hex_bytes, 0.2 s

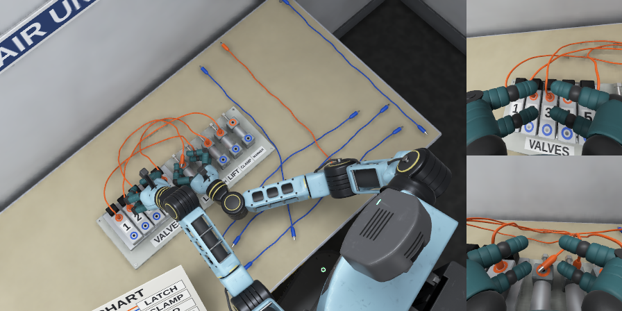R -223 1607 547, -72 16 68, 69 0 73, 32, tips 19 -25 111, 19 24 111, -19 24 111, -19 -24 110. L -328 1552 442, -63 69 36, 66 22 72, 13, tips 19 15 109, 19 -15 109, -19 -15 109, -19 15 109. Base. Camera 1703, -4 94 33, 100 4 0

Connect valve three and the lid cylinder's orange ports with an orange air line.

8D48617A67737F5972AA3800800800800800800800800800800800800800800800800800800E1C800800800800800800800800800800800800800800800
